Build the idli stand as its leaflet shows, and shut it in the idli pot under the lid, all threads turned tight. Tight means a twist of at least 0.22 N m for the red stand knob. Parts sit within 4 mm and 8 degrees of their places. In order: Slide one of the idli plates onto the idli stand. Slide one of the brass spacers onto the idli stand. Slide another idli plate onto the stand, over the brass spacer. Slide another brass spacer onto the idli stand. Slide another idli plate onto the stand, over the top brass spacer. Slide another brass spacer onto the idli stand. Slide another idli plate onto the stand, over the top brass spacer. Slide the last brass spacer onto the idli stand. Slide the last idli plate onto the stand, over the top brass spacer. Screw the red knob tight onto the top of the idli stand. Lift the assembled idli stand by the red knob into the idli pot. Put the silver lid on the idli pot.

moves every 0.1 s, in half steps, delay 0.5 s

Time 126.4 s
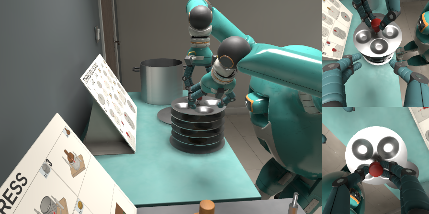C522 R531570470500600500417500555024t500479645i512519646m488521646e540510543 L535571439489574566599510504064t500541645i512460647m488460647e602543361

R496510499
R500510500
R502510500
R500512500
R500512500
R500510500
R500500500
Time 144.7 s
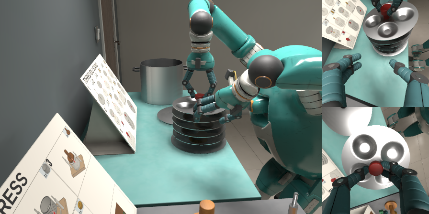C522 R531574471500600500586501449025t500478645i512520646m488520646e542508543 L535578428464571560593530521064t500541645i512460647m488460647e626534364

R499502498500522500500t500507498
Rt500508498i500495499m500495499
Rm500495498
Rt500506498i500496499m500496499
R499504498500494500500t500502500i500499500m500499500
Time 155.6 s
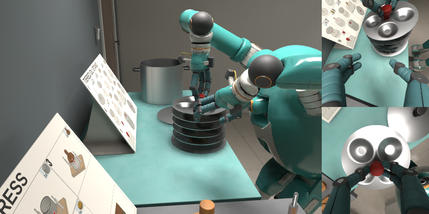C522 R531575470499600500570500571024t500481644i512521646m488522646e534520544 L535578428464571560593530521064t500541645i512460647m488460647e626534364

R500502500502604500500t500509497m500490497
R502502500502604500500
R501502502502606500500
R501504502502606500500
R502504500502598500500t500506498i500494498m500494498e529470490
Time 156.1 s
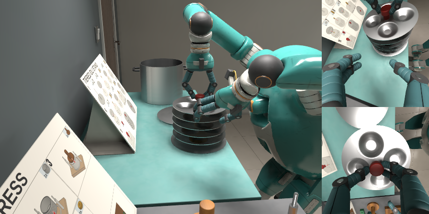C522 R531575471500600500599500489024t500480644i512521646m488522646e537514544 L535578428464571560593530521064t500541645i512460647m488460647e626534364

R502504500502560499500i500493498m500493498
R501504502500522498500t500508498i500492498m500492498
R500502502500504500500t500511497i500491497m500490497
Rt500512496i500490497
Rt500509497i500492498m500492498
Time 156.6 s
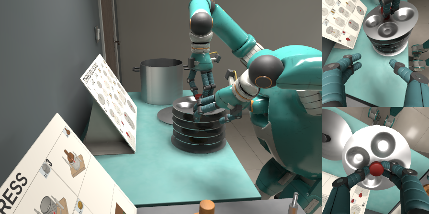C522 R531574471500600500536500407024t500480644i512521646m488521646e546504543 L535578428464571561593530521064t500541645i512460647m488460647e626534364

R500504502500494500500t500503499i500497499m500497499
R500504502500484500500t500499500i500501500m500501500
R500502500500446498500t500498500i500502500m500502500
R500502500499404498500t500498500i500502500m500502500
R500502500498386500500
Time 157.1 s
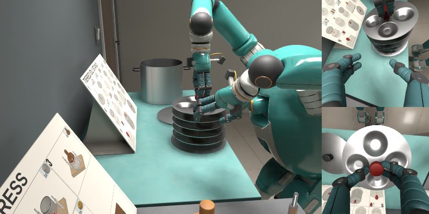C522 R531574471500600500518500402024t500480644i512521646m488521646e547503542 L535578428464571561593530521064t500541645i512460647m488460647e626534364

R499500498498382500500
R499500498498384500500
R500500498496384499500e479528503
R500500498498384500500
R500500498498384500500
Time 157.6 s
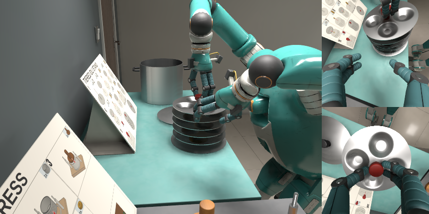C522 R531575471500600500564500423029t500477644i512523647m488524646e542508544 L535578428464571561593530521064t500541645i512460647m488460647e626534364

R501500496499384498500
R502502499499384498500
R502502499498384500500e486524499
R502500500498384500500
R502498500498384500500
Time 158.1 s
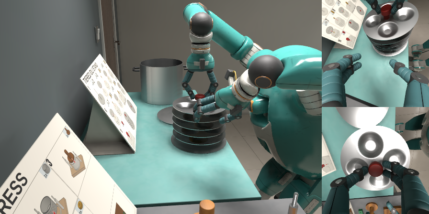C522 R531575471500600500597500523030t500476644i512524647m488524646e535517545 L535578428464571560593530521064t500541645i512460647m488460647e626534364

R502500500498384500500
R502502500498384500500
R502502500498384500500e489524502
R500500502498384500500
R500500502498384500500
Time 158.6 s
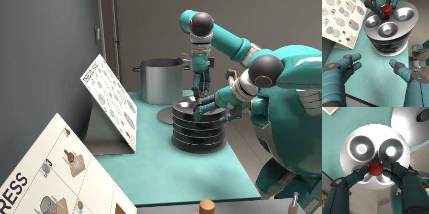C522 R532575470500600500533500594030t500476644i512524647m488524646e531523544 L535578428464571560593530521064t500541645i512460647m488460647e626534364

R500500502498384500500
R500500502498392500500
R500500500498434500500
R500500500500478500500
hold
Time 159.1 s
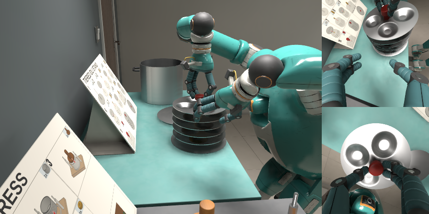C522 R532575471500600500423500564030t500477644i512524647m488524646e527533543 L535578428464571560593530521064t500541645i512460647m488460647e626534364

R500500500500500500500
Rt500502501i500496500m500497500
R500500500500504500500t500503501i500495500m500496500
R500502500500514500500i500495500m500496500
R500504500500544500500t500498500i500500499m500496500
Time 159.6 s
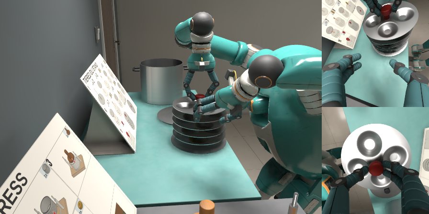C522 R532575471500600500400500506030t500477644i512524647m488524646e526536543 L535578428464571561593530521064t500541645i512460647m488460647e626534364

R502504499502574500500t500505498i500495498m500497499
R502504499502586499500t500516494i500488496m500490497
R502504499500586500500t500525490i500481494m500483494
R500504498502586500500t500526488i500478492m500481492
R500506498502588500500t500524489i500479493m500482493
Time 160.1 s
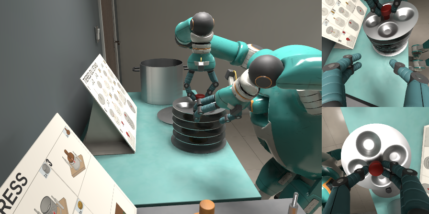C522 R532576471500600500402500522027t500477646i512522647m488521646e526536543 L535578428464571561593530521064t500541645i512460647m488460647e626534364

R500506500502588500500t500523490i500480493
R500506500500588500500t500522490m500483494
R500506500500588498500
R500506500502588499500
R502506500502588499500
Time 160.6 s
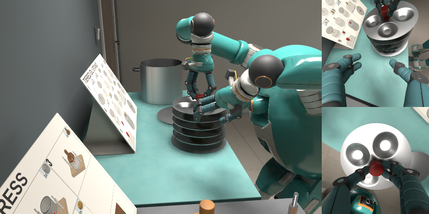C522 R532576470500600500443500582023t500480645i512521646m488520646e527532543 L535578428464571561593530521064t500541645i512460647m488460647e626534364

R502506500502588500500
R502508500502588500500
R502508500502588499500t500522491
R502506500502588499500
R502506500502588499500
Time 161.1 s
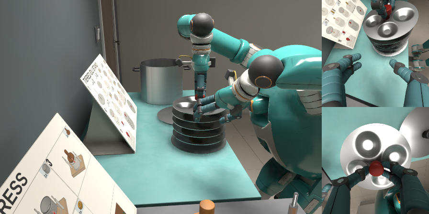C522 R532576470500600500523500597023t500480644i512521646m488520646e529528544 L535578428464571561593530521064t500541645i512460647m488460647e626534364

R502508500502580500500
R504508501502558500500
R504508501500538498500
R504508501500532498500i500482494m500484494
R504508499502530499500
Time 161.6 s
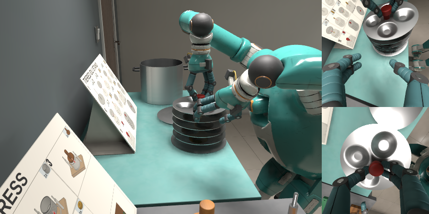C522 R531576470500600500591500541023t500480645i512521646m488520646e532522544 L535578428464571561593530521064t500541645i512460647m488460647e626534364

R504508499502530499500
R504506499500530498500
R504508499500530498500
R500500500500492500500
hold
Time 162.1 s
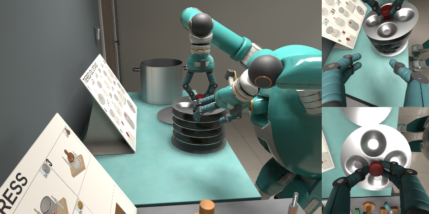C522 R531576470499600500600501502023t500480645i512520646m488520646e534519544 L535578428464571560593530521064t500541645i512460647m488460647e626534364

hold
hold
hold
R500502500500504500500t500520492i500482494m500485495
R500506500500512500500t500519492i500483494m500486495
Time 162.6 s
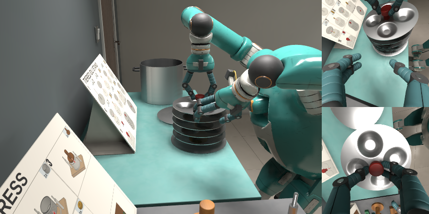C522 R531576470499600500600501494023t500480645i512521647m488520646e534518545 L535578428464571561593530521064t500541645i512460646m488460647e626534364

R500510500500518500500t500521491i500481493m500484494
R500510500500520500500t500524489i500479492m500482493
R500510500500520500500t500527487i500477491m500479492
R500510500502516499500
R500500500500496500500
hold
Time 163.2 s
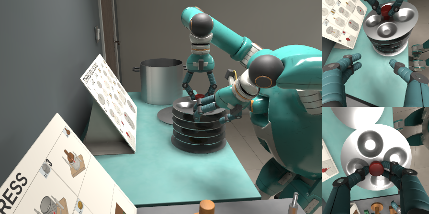C522 R531576470499600500599501489024t500480645i512521646m488520646e534518545 L535578428464571560593530521064t500541645i512460647m488460647e626534364

hold
hold
hold
Rt500519492i500484495m500485495
R500500500t500506498i500495499m500495499
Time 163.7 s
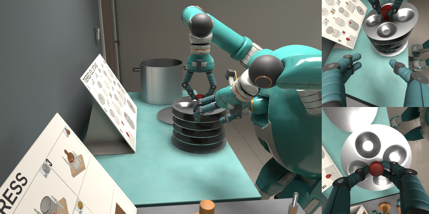C522 R531576470499600499598501482023t500480644i512521646m488520646e534518545 L535578428464571561593530521064t500541645i512460647m488460647e626534364

Rt500499500i500501500m500501500
Rt500498500i500502500m500502500
R498500500t500497500i500503500m500503500
R500500500500498500500t500496500i500504500m500504500
R500506500500490500500t500495500i500505500m500506500
R500512500500482500500
R501514502500478500500
R501512502500478500500t500498501m500501500
R501506502500486500500
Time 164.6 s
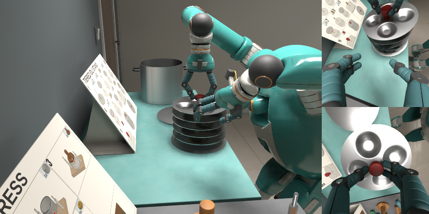C522 R531575470499600499598501482030t500476645i512524647m488523646e534518545 L535578428464571561593530521064t500541645i512460647m488460647e626534364

R500502500
hold
hold
Rt500505500i500495500m500496500
Rt500506500
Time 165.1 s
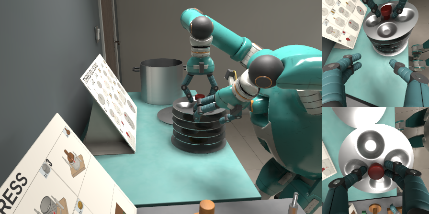C522 R531578471499600500600501499040t500471645i512528647m488528646e533520545 L535578428464571561593530521064t500541645i512460647m488460647e626534364

Rt500506500i500495500m500496500
Rt500506500i500495500m500496500
Rt500506500i500495500m500496500
Rt500506500i500495500m500496500
Rt500500499i500495500m500496501
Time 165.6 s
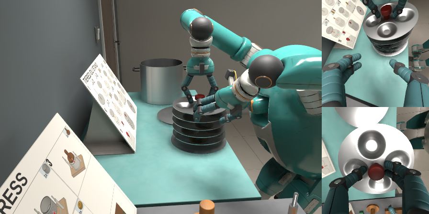C522 R531578471499600500600501500036t500473646i512526647m488526646e533520545 L535578428464571561593530521064t500541645i512460647m488460647e626534364

R502500500i500495500m500496500
Ri500499500m500495500
Rm500494500
Ri500498500m500499500
Rt500511497i500490497m500493497
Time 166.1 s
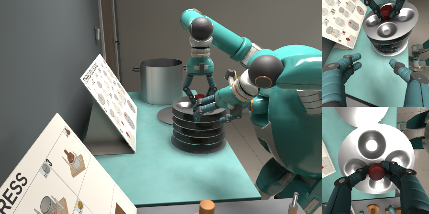C522 R531578471499600500600501500023t500480646i512519647m488520647e533520545 L535578428464571561593530521064t500541645i512460647m488460647e626534364

Rt500522491i500482493m500484493
Rt500529486i500477490m500478490
Rt500522490i500483493m500483493
Rt500517493i500487495m500487495
hold
hold
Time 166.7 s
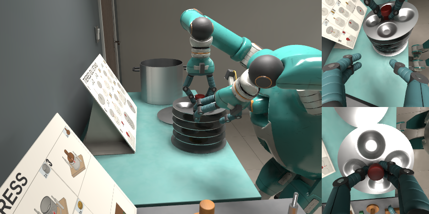C522 R531579471499600500600501500018t500480645i512515647m488516646e533520545 L535578428464571561593530521064t500541645i512460647m488460647e626534364

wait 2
R502492500
hold
R502492500t500519491i500486494m500486494
Rt500522490i500483493m500483493
Rt500524488i500481492m500481492
R502490500t500526487i500480491m500480491 L502498500
R502480500i500481491e501492502 L502488500e504486501
R504458501500500502500e503480503 L504468501500500502500e505466503
R504436499497500503500e510466502 L504450501499500504500e508454502
R504420499e518454500 L504442501e504454499
R504428499500500502500e519456498 L504448501500500502500e501460496
R502440499e521458499 L502456500e499466494
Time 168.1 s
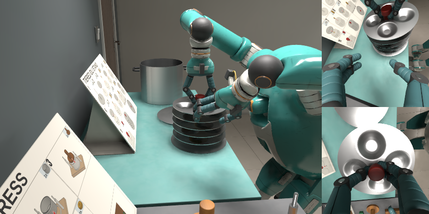C522 R531579471499600500600501500015t500482644i512513646m488514646e533520545 L535577428464571561593530521064t500541645i512460647m488460647e626533364

R500456500e521466499 L500466500e494476490
R498470501499500496500e521474499 L498480500501500496500e487492487
R496490499e515490497 L496498501501500496500e482506488
R496504499501500496500e501510496 L498512501501500496500
Re496510499 L499510498
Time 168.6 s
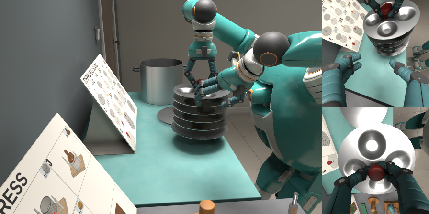C522 R532563471496600499600504500014t500482644i512513646m488514646e537510545 L536563428462570560592532521064t500541645i512460647m488460647e627521364

L500500500
hold
hold
hold
hold
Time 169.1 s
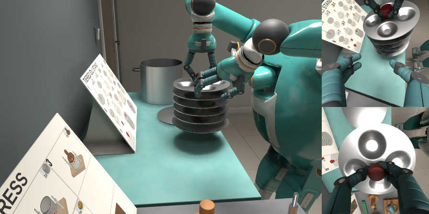C522 R531561471500600500600500500014t500482644i512513646m488514646e539509545 L535561428464571561593529521064t500541645i512460647m488460647e624522361

hold
hold
hold
hold
hold
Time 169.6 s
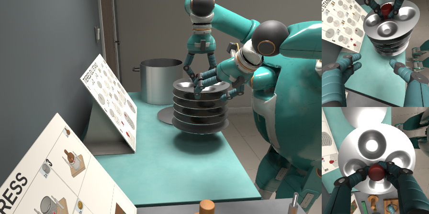C522 R531561471499600500600501500014t500482644i512513646m488514646e539509545 L535560428464571561593530521064t500541645i512460647m488460647e625521361

R500476500 Lt500499500i500501500m500501500
R501462502 L501500502t500495500i500504500m500504500
R500452508 L499498514500500498500t500498500i500502500m500502500
R497450520 L496498528t500495500i500504500m500504500
R491450537500502500500 L490496543502502499500t500501500i500500501m500499500
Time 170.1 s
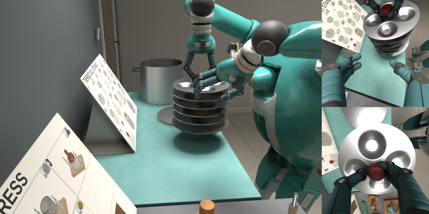C522 R531561471499600500600501500014t500482644i512513646m488514646e539509545 L535560428464571561593530521064t500541645i512460647m488460647e625521361

R487446555 L486496558503502497500i500499500m500499500
R482440570500502500500 L482496576505502495500i500499500m500499500
R480438577500502500500 L479496588505502495500
R479440581 L479496592505502495500
R479442581500502500500 L479494592505502495500
